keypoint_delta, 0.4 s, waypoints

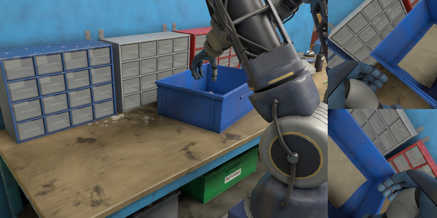R 377 241 1236, 2 100 2, -76 0 64, 45, tips 12 11 104, 18 68 105, 3 68 105, -10 68 102. L 147 269 957, 16 98 15, 65 1 -76, 44, tips 12 -11 104, 18 -68 105, 3 -68 106, -11 -68 102. Camera 1393, 0 38 93, 100 0 0

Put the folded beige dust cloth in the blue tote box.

R500500500504500497497500503t500500500i500500500m500499500r500500500 L494502495506500498500500505t500500500i500500500m500500500r500500500
